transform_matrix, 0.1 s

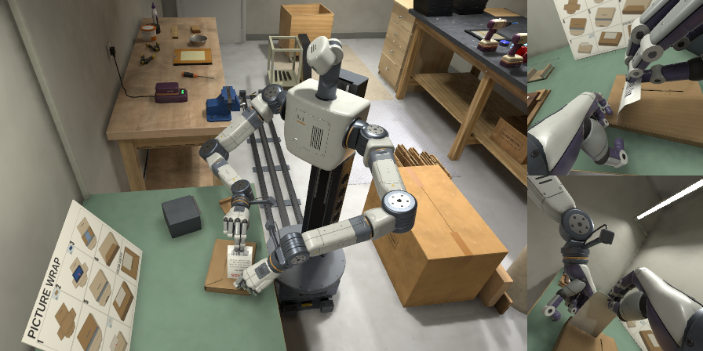R 643 114 1005, 66 49 -57, 46 34 82, 0, tips 15 42 124, 23 53 125, 7 53 125, -10 42 56, -22 41 51. L 654 178 904, -16 -27 -95, -94 34 7, 30, tips 16 -16 107, 16 -78 107, 6 -44 74, -10 -41 66, -21 -39 60. Camera 1162 614 1900, -60 -48 -64, -65 76 4
right matrix: -0.594 0.460 0.660 0.643 0.804 0.341 0.487 0.114 -0.001 0.820 -0.572 1.005; gripper: 0.000; thumb: 0.015 0.042 0.124; index: 0.023 0.053 0.125; middle: 0.007 0.053 0.125; ring: -0.010 0.042 0.056; little: -0.022 0.041 0.051
left matrix: -0.304 -0.939 -0.164 0.654 -0.902 0.339 -0.267 0.178 0.306 0.067 -0.950 0.904; gripper: 0.030; thumb: 0.016 -0.016 0.107; index: 0.016 -0.078 0.107; middle: 0.006 -0.044 0.074; ring: -0.010 -0.041 0.066; little: -0.021 -0.039 0.060

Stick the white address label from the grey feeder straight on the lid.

right matrix: -0.594 0.461 0.659 0.643 0.805 0.340 0.487 0.112 0.000 0.820 -0.573 1.011; thumb: 0.016 0.058 0.118; index: 0.022 0.047 0.122; middle: 0.006 0.046 0.121; ring: -0.010 0.043 0.056; little: -0.021 0.041 0.052
left matrix: -0.302 -0.938 -0.170 0.654 -0.903 0.339 -0.264 0.178 0.305 0.074 -0.949 0.901; gripper: 0.033; thumb: 0.016 -0.015 0.106; index: 0.015 -0.082 0.109
